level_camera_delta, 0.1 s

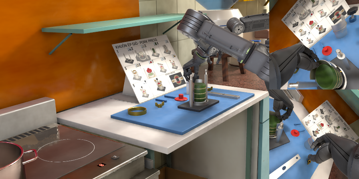R 382 344 1855, -2 100 0, -94 -2 33, 19, tips 13 23 104, 20 55 105, 5 55 105, -8 34 56, -18 33 50. L 248 399 1706, 1 100 2, 78 0 -62, 1, tips 13 -31 105, 21 -45 106, 5 -45 105, -9 -36 48, -18 -35 43. Base. Camera 533, -1 24 97, 100 5 0

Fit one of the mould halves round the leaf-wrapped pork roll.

R452514531502508503501t500500500i499500500m500500500r500500500l500500500 L499475499500500500504t500501500i500497500m500497500r500500500l500500500 B500500500
